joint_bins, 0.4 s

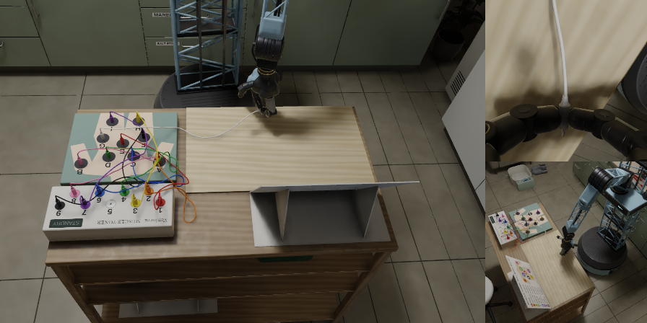R joints -20 55 -13 110 35 18 142, 648 94 843, 0 0 -100, -96 -28 0, 5, tips 0 -17 158, 30 101 173, 0 11 160, -30 111 168. Torso joints 654. Base. Camera 1691 -246 1970, -58 16 -80, 19 98 6

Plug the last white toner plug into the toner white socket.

152 115 140 145 102 119 76 0 128 128 128 128 128 128 128 128 128 128 128 128 128 128 128 128
